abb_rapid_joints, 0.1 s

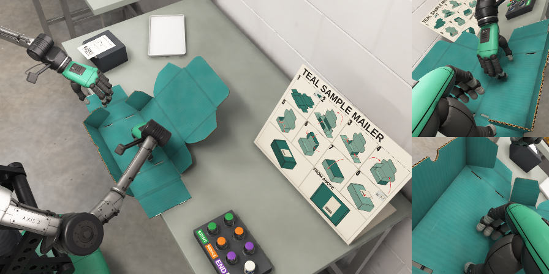R joints 41 25 -46 80 74 -72 -59, 480 -54 837, 2 0 -100, 2 100 0, 52, tips 15 13 124, 21 81 125, 4 80 125, -12 81 122, -27 83 109. L joints 40 68 -57 128 57 -38 12, 408 114 943, 13 -17 -98, -67 71 -21, 50, tips 15 -14 124, 21 -80 125, 4 -80 126, -13 -81 121, -28 -82 109. Torso joints 316. Base. Camera 244 -849 1947, 30 53 -79, 86 -51 -1
T_ROB_R: MoveAbsJ [40.9,25.5,-45.8,79.7,73.5,-71.6,-59.4], vmax, fine, tool0;
T_ROB_R: g_MoveTo 52.5;
T_ROB_R: Set_thumb [15.0,13.0,124.3];
T_ROB_R: Set_index [21.0,80.5,125.3];
T_ROB_R: Set_middle [4.0,80.3,125.2];
T_ROB_R: Set_ring [-12.1,81.2,121.8];
T_ROB_R: Set_little [-27.3,82.5,109.3];
T_ROB_L: MoveAbsJ [39.7,68.3,-57.2,127.8,57.0,-37.9,12.2], vmax, fine, tool0;
T_ROB_L: g_MoveTo 50.3;
T_ROB_L: Set_thumb [14.7,-14.4,124.3];
T_ROB_L: Set_index [20.6,-79.8,125.4];
T_ROB_L: Set_middle [4.4,-79.6,125.7];
T_ROB_L: Set_ring [-12.8,-80.6,121.4];
T_ROB_L: Set_little [-27.5,-82.1,109.1];
Set_torso [316.4];
Set_base [0.0,0.0,0.0];

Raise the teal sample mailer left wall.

T_ROB_R: MoveAbsJ [40.2,24.7,-46.2,77.2,73.5,-70.5,-61.3], vmax, fine, tool0;
T_ROB_R: g_MoveTo 37.7;
T_ROB_R: Set_thumb [15.0,28.0,123.3];
T_ROB_R: Set_index [21.0,76.6,125.4];
T_ROB_R: Set_middle [3.9,80.7,125.2];
T_ROB_R: Set_ring [-12.1,81.3,121.9];
T_ROB_R: Set_little [-27.3,82.9,109.3];
T_ROB_L: MoveAbsJ [33.7,72.0,-54.0,130.5,44.2,-35.0,28.1], vmax, fine, tool0;
T_ROB_L: g_MoveTo 51.1;
T_ROB_L: Set_thumb [14.8,-13.7,124.3];
T_ROB_L: Set_index [20.6,-80.4,125.4];
T_ROB_L: Set_middle [4.4,-79.9,125.6];
T_ROB_L: Set_ring [-12.8,-81.2,121.4];
T_ROB_L: Set_little [-27.5,-82.6,109.0];
Set_torso [315.5];
Set_base [-0.2,-0.1,0.0];
